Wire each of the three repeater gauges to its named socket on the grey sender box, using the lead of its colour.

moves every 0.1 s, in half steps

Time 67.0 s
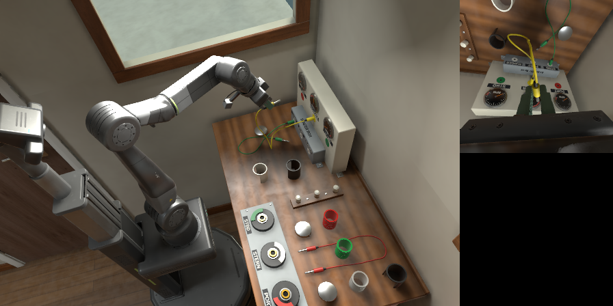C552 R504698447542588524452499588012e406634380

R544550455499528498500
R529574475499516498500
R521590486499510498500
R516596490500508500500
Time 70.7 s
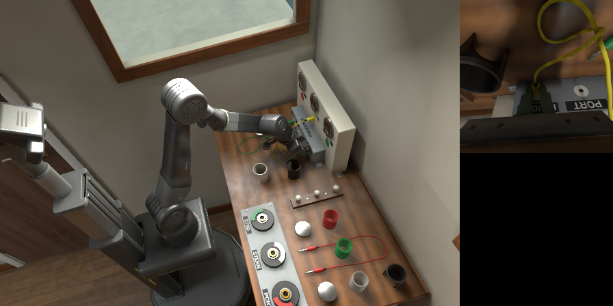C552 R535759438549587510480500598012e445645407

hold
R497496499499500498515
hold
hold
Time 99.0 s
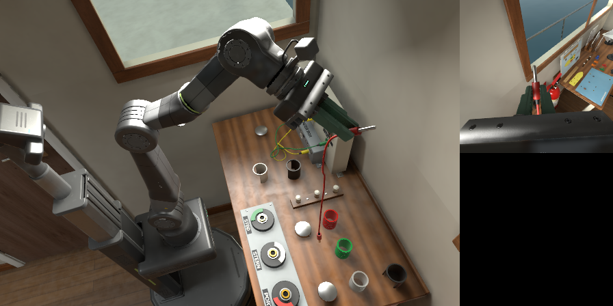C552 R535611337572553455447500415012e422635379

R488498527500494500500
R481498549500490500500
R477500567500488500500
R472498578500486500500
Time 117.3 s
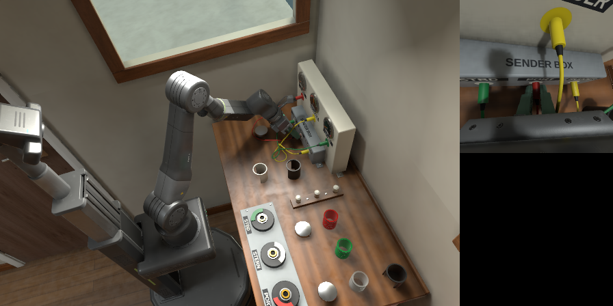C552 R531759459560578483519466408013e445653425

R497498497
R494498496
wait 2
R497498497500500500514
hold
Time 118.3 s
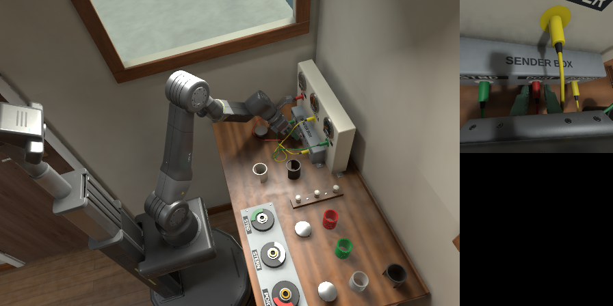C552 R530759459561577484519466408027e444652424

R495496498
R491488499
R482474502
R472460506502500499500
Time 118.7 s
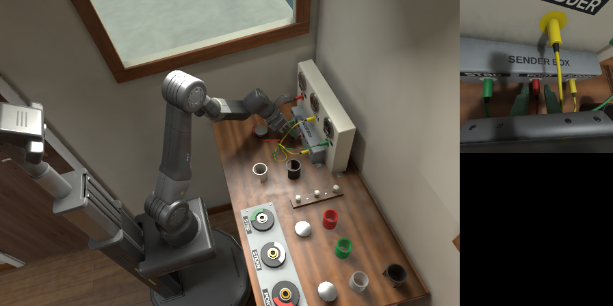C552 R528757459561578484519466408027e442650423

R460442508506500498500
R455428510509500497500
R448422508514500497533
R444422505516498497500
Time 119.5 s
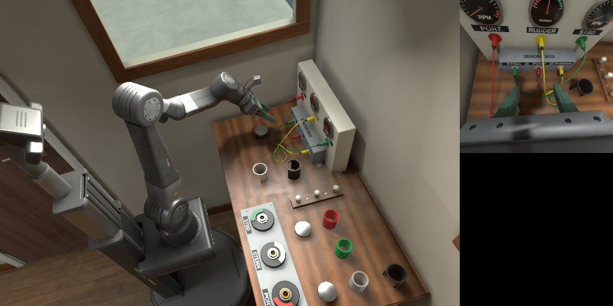C552 R503724461566575502520485403060e417636400

R451446492514500497500
R466464493510500499500
R482482498
R493492498
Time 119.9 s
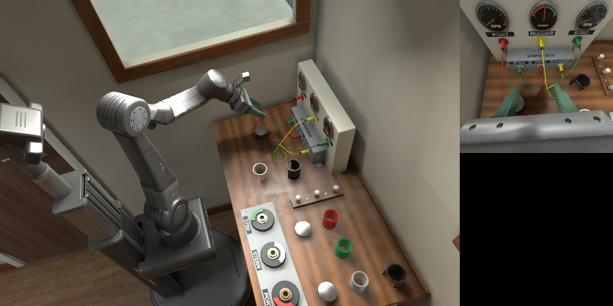C552 R497717460567574507520491402060e411634390

hold
hold
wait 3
R502502499
hold
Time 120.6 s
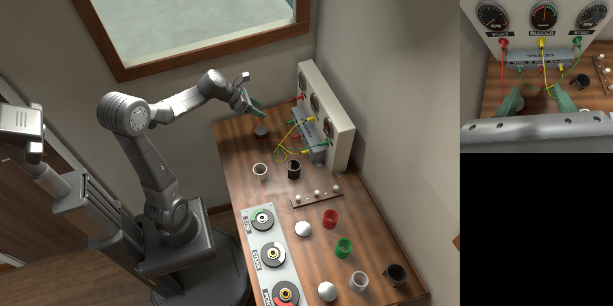C552 R497718460567574507520491402060e410634390

hold
hold
hold
hold
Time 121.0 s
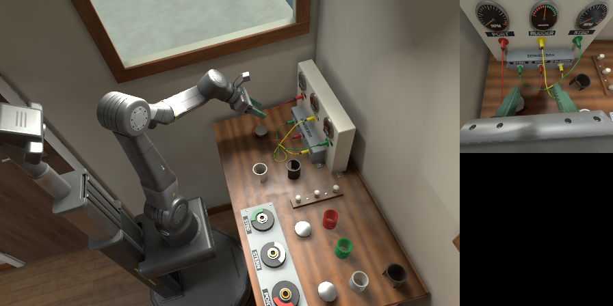C552 R497718460567574507520491402060e411634390

hold
hold
hold
hold
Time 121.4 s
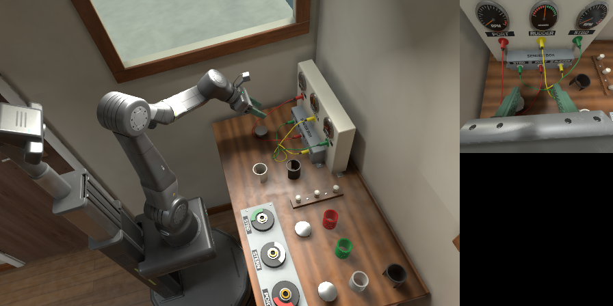C552 R497718460567574507520491402060e411634390

done
